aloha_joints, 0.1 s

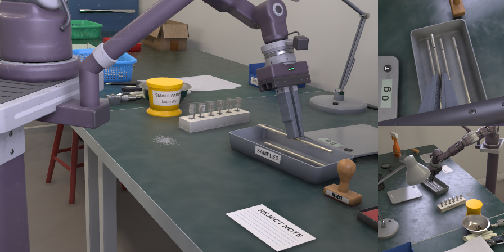R joints 9 82 -47 59 30 55 -96, 494 -354 63, -22 -32 -92, -82 57 0, 6. Camera -510 -431 373, 91 28 -30, 31 -95 4
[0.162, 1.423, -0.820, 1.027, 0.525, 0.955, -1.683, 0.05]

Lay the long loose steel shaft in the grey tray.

[0.171, 1.465, -0.804, 1.006, 0.528, 0.926, -1.666, 0.00]
